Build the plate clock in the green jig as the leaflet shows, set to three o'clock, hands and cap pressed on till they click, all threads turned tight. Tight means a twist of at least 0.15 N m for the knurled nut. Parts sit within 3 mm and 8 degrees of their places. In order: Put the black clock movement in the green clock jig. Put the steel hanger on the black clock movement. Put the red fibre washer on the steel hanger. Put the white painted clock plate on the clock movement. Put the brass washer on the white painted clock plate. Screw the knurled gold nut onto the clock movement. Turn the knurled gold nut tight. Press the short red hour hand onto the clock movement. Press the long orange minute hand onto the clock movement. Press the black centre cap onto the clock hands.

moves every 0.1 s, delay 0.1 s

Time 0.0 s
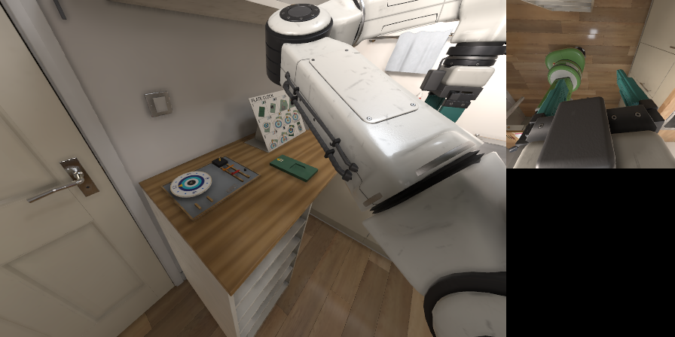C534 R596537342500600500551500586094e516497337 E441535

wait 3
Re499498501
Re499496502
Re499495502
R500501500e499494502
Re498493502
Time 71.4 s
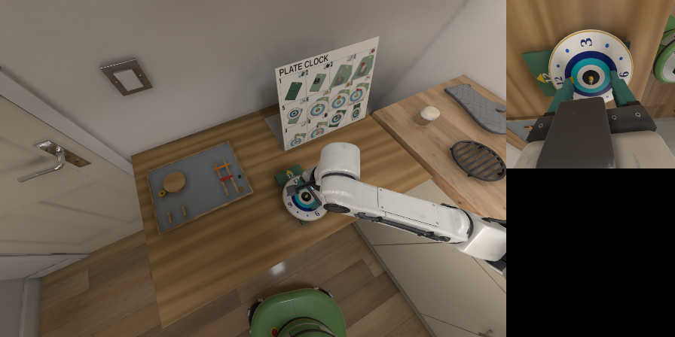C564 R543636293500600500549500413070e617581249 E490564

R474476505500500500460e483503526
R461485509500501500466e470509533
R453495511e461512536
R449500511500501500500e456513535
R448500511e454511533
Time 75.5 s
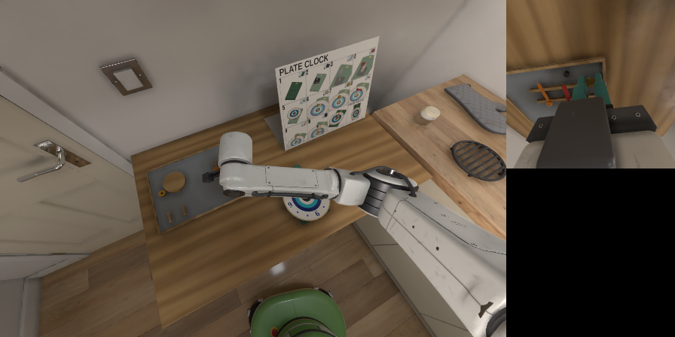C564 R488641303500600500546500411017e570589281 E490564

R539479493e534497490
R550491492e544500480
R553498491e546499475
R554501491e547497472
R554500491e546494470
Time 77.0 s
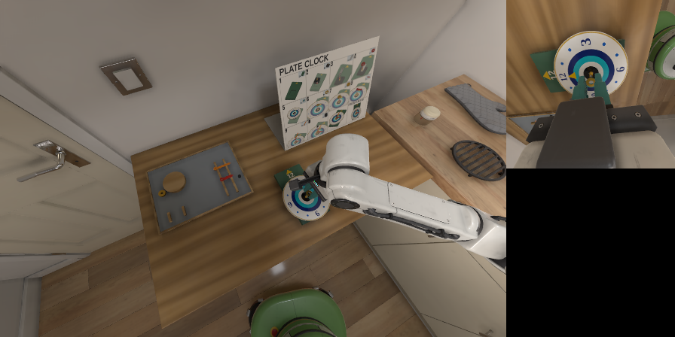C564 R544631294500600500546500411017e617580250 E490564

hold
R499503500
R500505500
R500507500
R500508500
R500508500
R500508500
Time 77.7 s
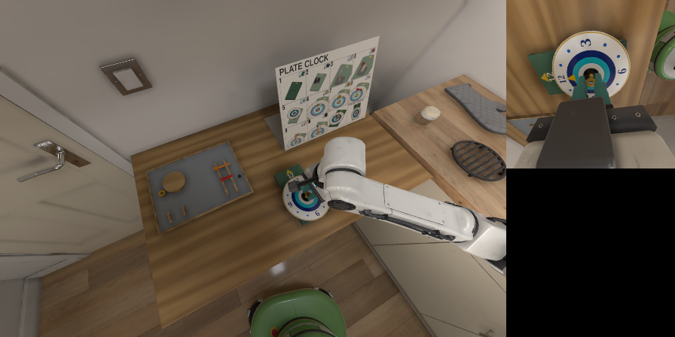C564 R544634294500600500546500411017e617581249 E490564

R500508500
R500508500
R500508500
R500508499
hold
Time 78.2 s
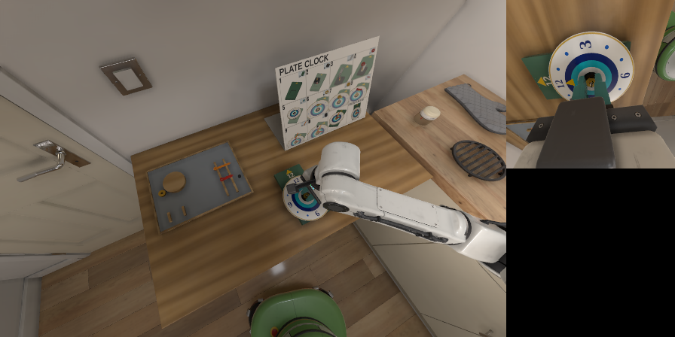C564 R544639294500600500546500411017e616582248 E490564

R500501500
hold
hold
R500500500500500500520
hold
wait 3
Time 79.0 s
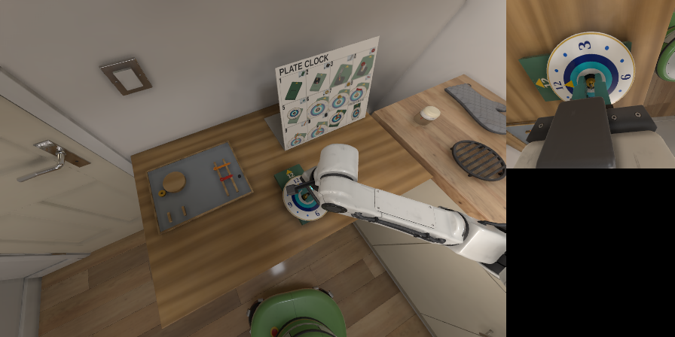C564 R544640293500600500546500411022e616582248 E490564

hold
hold
hold
R500495500
R500485500
R493476500500495500500e501491513
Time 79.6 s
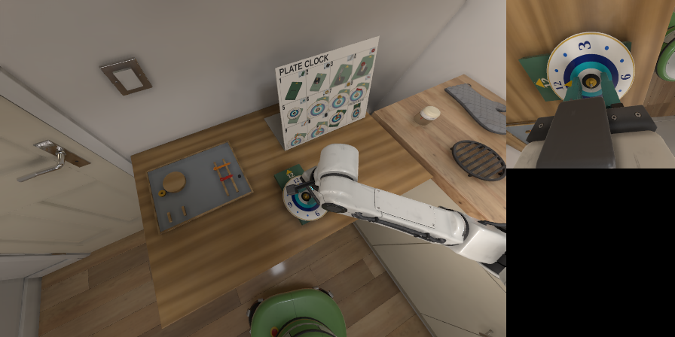C564 R544639293500600500546500411037e616582248 E490564

R482472500500486500500
R469477501500476500500
R457488500500467500500
R451497500500462500500
R449500501500460500500e465489549
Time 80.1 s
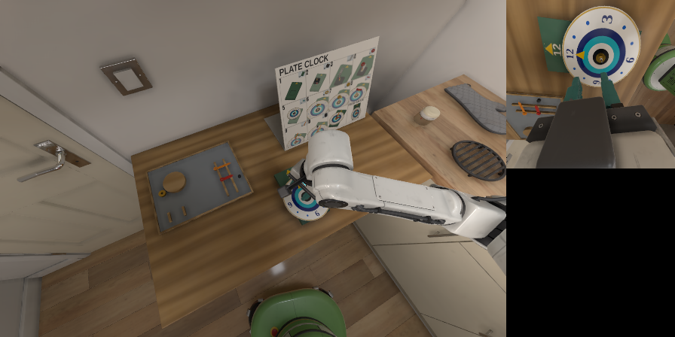C564 R532628294500600500572500431037e611578262 E490564

R449500500500460500500e461487547
R449499500500461500500e458488543
R449500500500461501500e455488538
R449500501500461501500e454486535
R449499500500461501500
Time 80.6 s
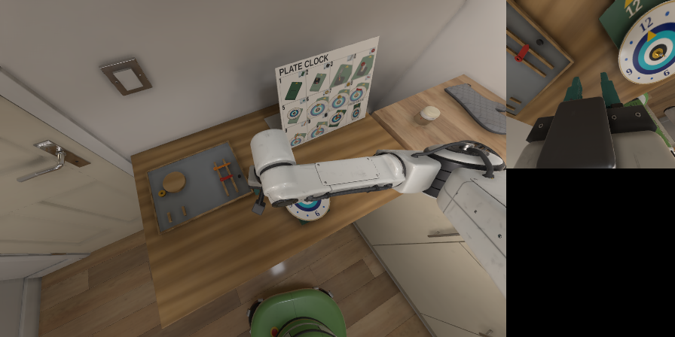C564 R507628294500600500599500489037e590572287 E490564

R449499500500461500500
R449499500500460500500
R449500501500460501500e449482519
R450500501500461501500e449481515
R450499501500461501500e448482511
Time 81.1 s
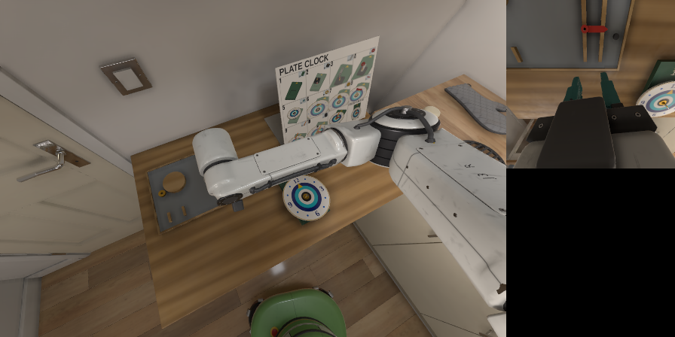C564 R477628295500600500577500564037e563564301 E490564

R449499500500460501500e448483507
R449499500500460501500
R450499500500461500500
R450499501501461500500
R449499501501460501500e449486491
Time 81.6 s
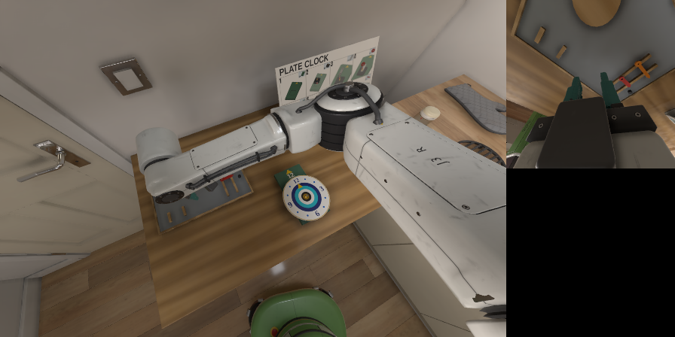C564 R450628295501600499514501599037e534555304 E490564

R449500500500460501500e449487487
R450500500500461501500e449489483
R451500500500461500500
R458505501500466500500
R469517500500476501500
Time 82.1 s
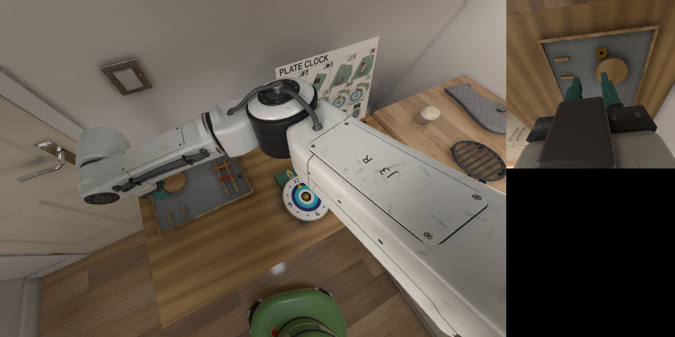C564 R423628296501600500445501584037e507549296 E490564

R483524501501486501500
R494524501
R500517501
hold
R500501500500500500500
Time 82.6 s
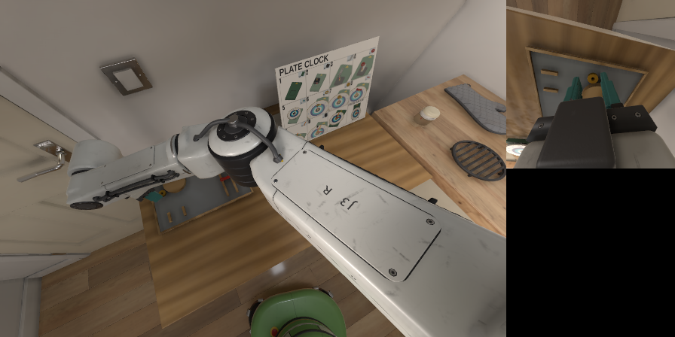C564 R414638296500600500427500568037e496554287 E490564

R501500500
hold
hold
R500500500
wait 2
R503504504
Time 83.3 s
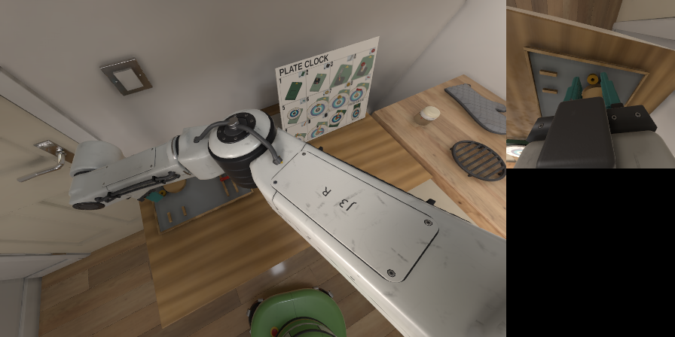C564 R414639296500600500427500568037e496554287 E490564

R506509509
R506513508e502504500
R503515504e499504497
R500512501
R500508500
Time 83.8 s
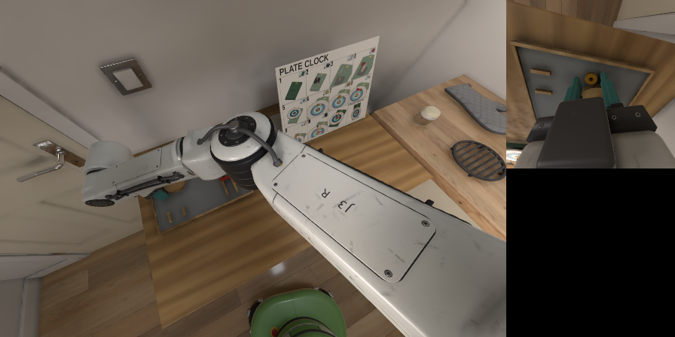C564 R416643298500600500427500568037e496556286 E490564

R500503500
R500501500
hold
hold
R500499499500500500494
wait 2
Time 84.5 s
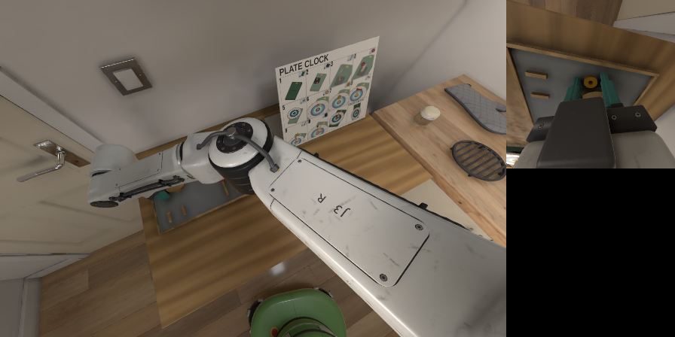C564 R416646299500600500427500568037e496557285 E490564

hold
hold
R500500500500500500494
hold
R500500500500500500494
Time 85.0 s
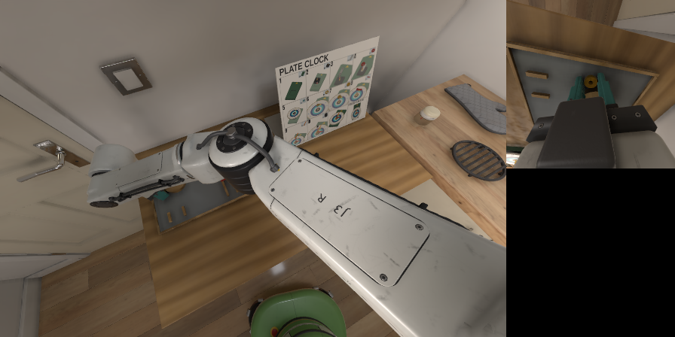C564 R416646299500600500427500568027e496557285 E490564

hold
hold
hold
R501500500500500500494
hold
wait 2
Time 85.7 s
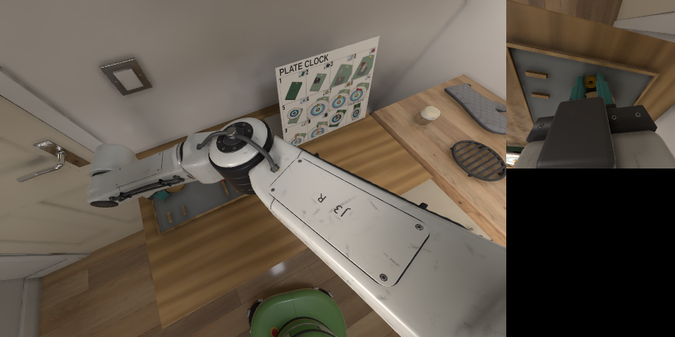C564 R416646299500600500427500568023e496557285 E490564

R500490500
R500479500
R501464500
R507458500500499500500e515476520
R524466499500497500500
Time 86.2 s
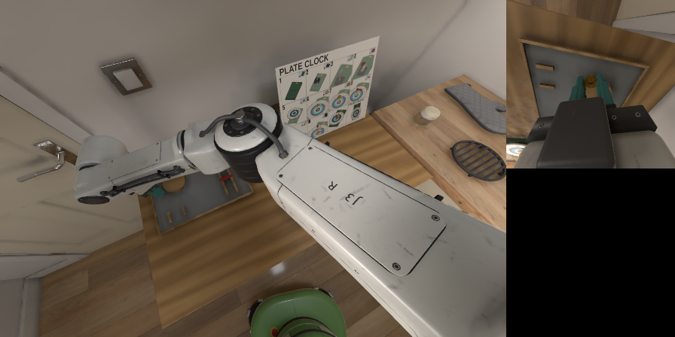C564 R417638299500600500427500568023e498553289 E490564

R542481498500496500500
R552493498499495500500
R554498498499495499500e551497522
R555500498499495499500e549497518
R555500498500494499500e551496515
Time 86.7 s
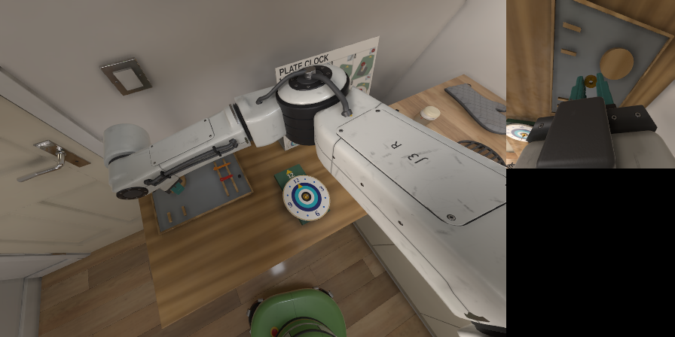C564 R440628298500600500421500562023e521548302 E490564

R555501498500494500500e551497512
R554500498499495500500e550497508
R555500498499495499500e551496505
R555500498500495499500e550493503
R554500497500494500500
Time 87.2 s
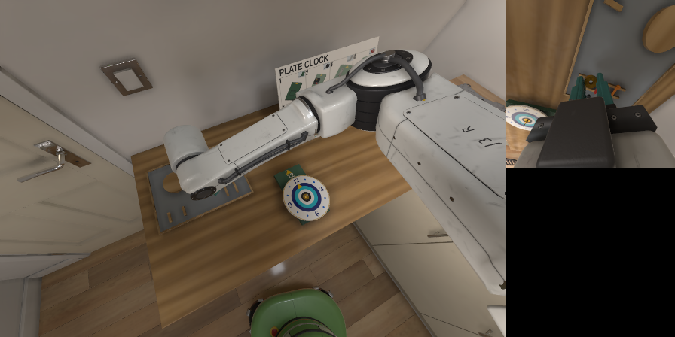C564 R469628297500600500416500554023e548546308 E490564

R554500498500494500500
R554500498500495499500
R554500498499495499500
R554500498499495500500e549486488
R554500498500495500500e549485485
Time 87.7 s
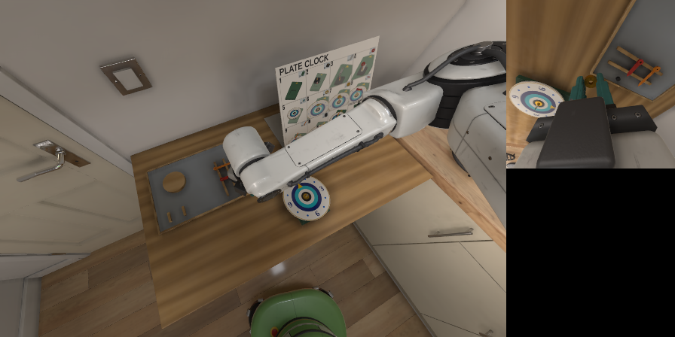C564 R497628295500600500411500545023e576542305 E490564

R554500497500495499500
R554500498500495499500
R554499498500494500500
R554500498500494500500
R550500498500495500500
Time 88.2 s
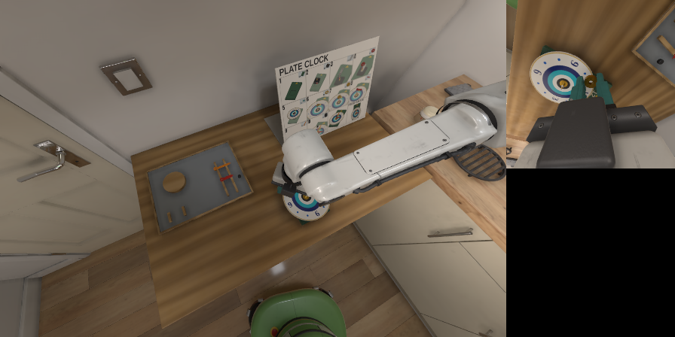C564 R526628294500600500407500535023e602534294 E490564

R544501498500496499500
R531505499500497499500
R517509500
R507508500
hold
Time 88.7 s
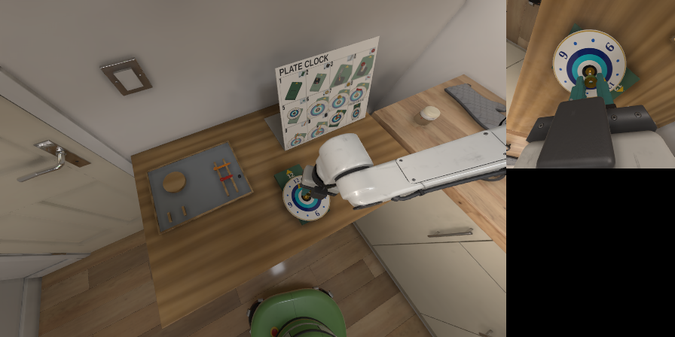C564 R543630293501600500405501530023e616529283 E490564

hold
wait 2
R499502499
R499505499499500501500
R500508499
R500509500500500500500
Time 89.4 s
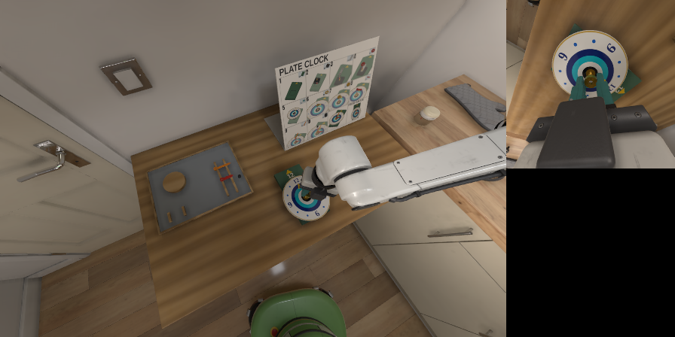C564 R543633293500600499405500530023e616530283 E490564

R500509500
R500508500
R500508500
R500508500
R500505500
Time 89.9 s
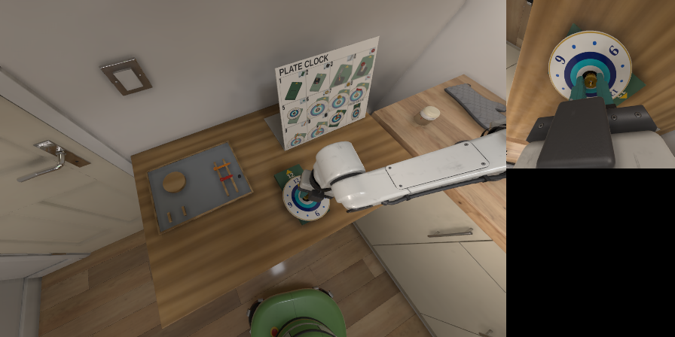C564 R543638293500600500405500530023e616534282 E490564

hold
hold
R500501500500514500500
R500501500500529500500
R500501500500542500500
R499501500500551500500
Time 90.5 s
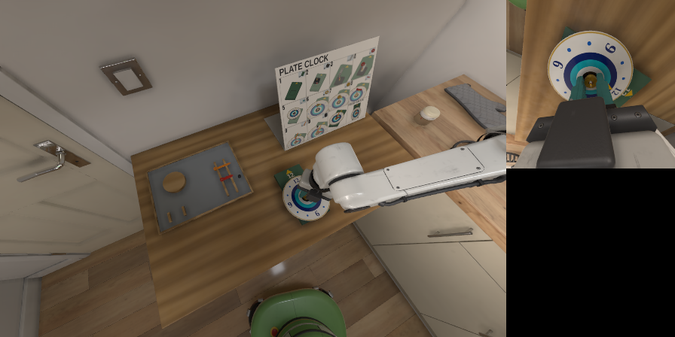C564 R543638293500600500410501543023e617539280 E490564

R499501500500556500500
R499501500500557500504
R499501500500557500500
R499501500501557500500
R500501500501557500500
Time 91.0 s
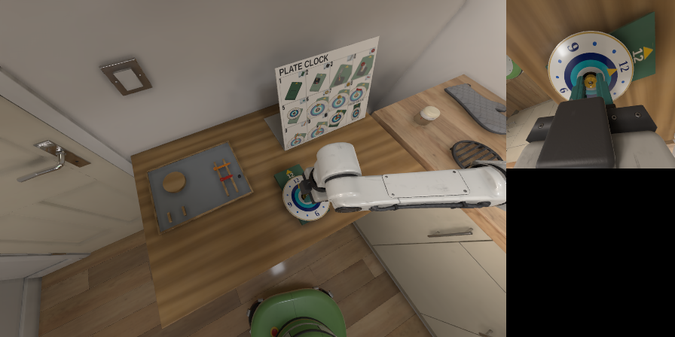C564 R543638293500600499492501600022e621557267 E490564

R500501500500557501500
R500501500500557501500
R499501500500557500500
R499501500500557500500
R499501500500557500500e483536472
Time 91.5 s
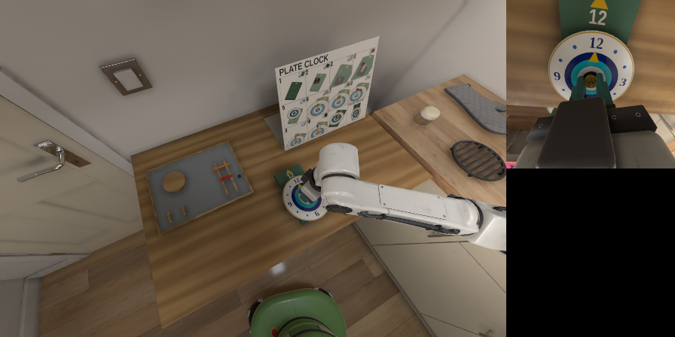C564 R543638293500600500581500558022e618577252 E490564

R500501500500557500500
R500501500501557500500e482527478
R500501500501558500500e491514489
R500501500500557500500e497504497
R500501500500557501500e499501499
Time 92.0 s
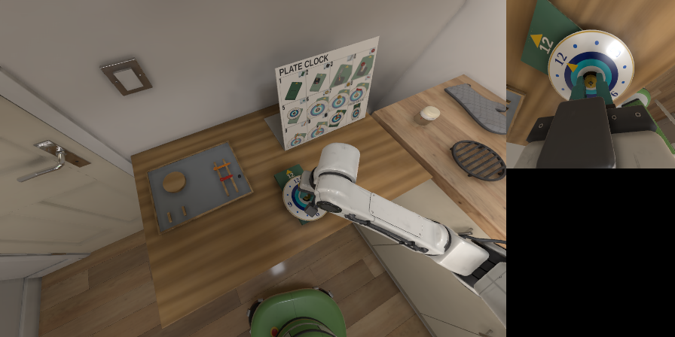C564 R543638293500600500595500470022e610591241 E490564

R500501500500557500500e500500499
R500501500500557500500e493508494
R500501499500555500500
R500501499500548500500e477524480
R499501499500538500500
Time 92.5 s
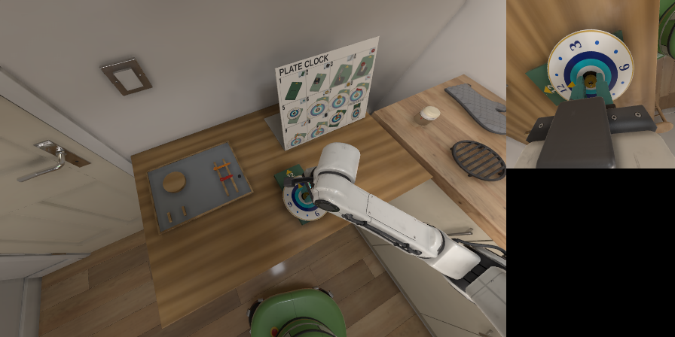C564 R543638293500600500523500403022e606596238 E490564

R499501500500522500500
hold
hold
R500501500500500500510
R500501500500500500509
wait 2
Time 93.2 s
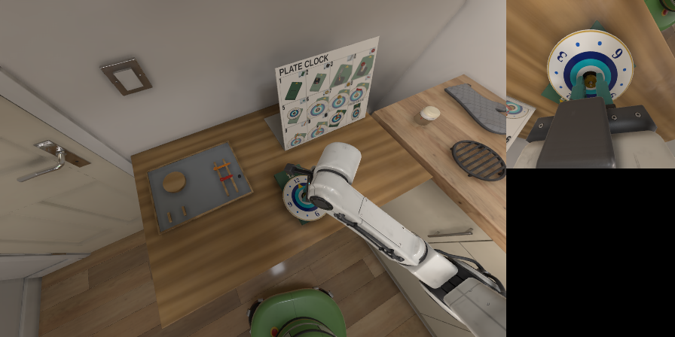C564 R543638293501600500478500402022e600601234 E490564

hold
hold
R500499500500498500500
R500499500500486500500
R500500500500471500500
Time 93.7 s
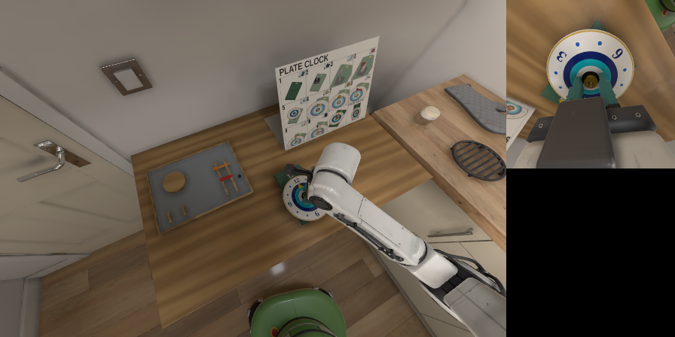C564 R543639293501600500479500402031e600601234 E490564

R500500500500457500500e527474520
R499499500500447501500
R500499500500443501500
R500499500500442500500e525462529
R500499500500442500500
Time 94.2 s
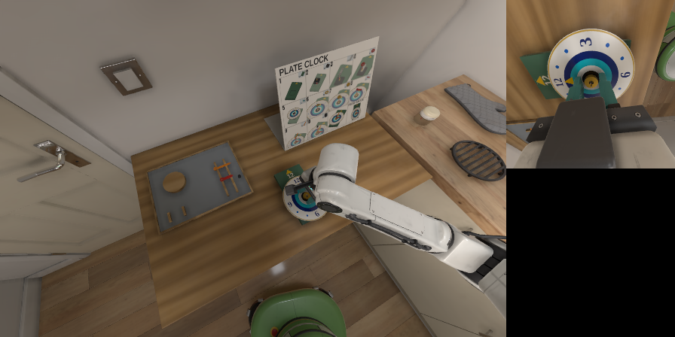C564 R543639293500600500546500411031e613587244 E490564

R500499500500442500500
R500499499499442501500
R500500499499442501500e510460529
R500500500500442500500
R500499500500442500500
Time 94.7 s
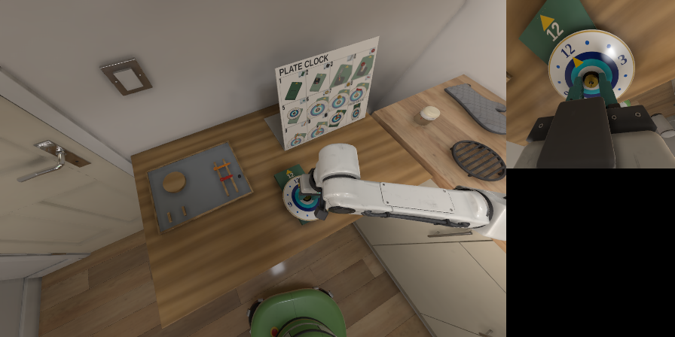C564 R543638293500600500600500508031e621567260 E490564

R500499500500442500500e499460528
R500499500500442500500
R500499500500442500500
R500499500499442500500
R500499500500442500500e487463525
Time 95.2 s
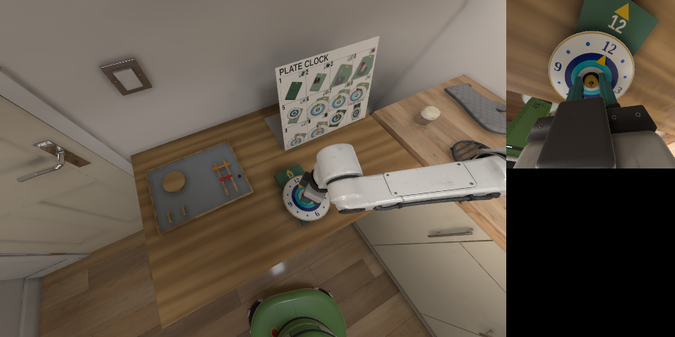C564 R543638293500600500541500591031e620546275 E490564

R500499500500444501500
R500499500500452500500e495484509
R500500500500463500500e502505497
R499500499500479500500e504511494
R500499500500492500500
